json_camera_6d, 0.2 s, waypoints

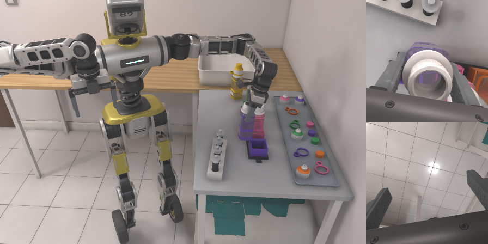R -280 -45 998, 2 81 58, 91 -25 32, 110. L 265 -33 1276, -24 77 59, 11 -58 81, 58. Base. Camera 903, -2 -81 -58
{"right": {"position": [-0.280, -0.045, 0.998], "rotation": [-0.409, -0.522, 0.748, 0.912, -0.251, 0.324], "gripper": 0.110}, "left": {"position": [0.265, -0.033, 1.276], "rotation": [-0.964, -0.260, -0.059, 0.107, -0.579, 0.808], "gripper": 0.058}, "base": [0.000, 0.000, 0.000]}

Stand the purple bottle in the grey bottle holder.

{"right": {"position": [-0.280, -0.044, 0.998], "rotation": [-0.409, -0.523, 0.748, 0.912, -0.251, 0.323], "gripper": 0.110}, "left": {"position": [0.304, -0.022, 1.258], "rotation": [-0.968, -0.239, -0.073, 0.082, -0.578, 0.812], "gripper": 0.048}, "base": [0.000, 0.000, 0.000]}
